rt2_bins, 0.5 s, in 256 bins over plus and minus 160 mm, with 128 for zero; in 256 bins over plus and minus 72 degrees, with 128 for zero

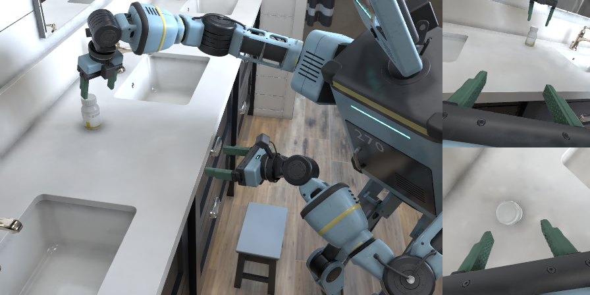R 620 -603 133, 7 -33 -94, -98 -19 -1, 76. L 480 -207 72, 48 -85 -19, -87 -49 0, 90. Camera 1014 542 748, -48 -67 -57, -82 57 2

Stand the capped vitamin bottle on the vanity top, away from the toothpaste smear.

0 110 142 151 128 128 128 79 128 128 128 128 128 128 46
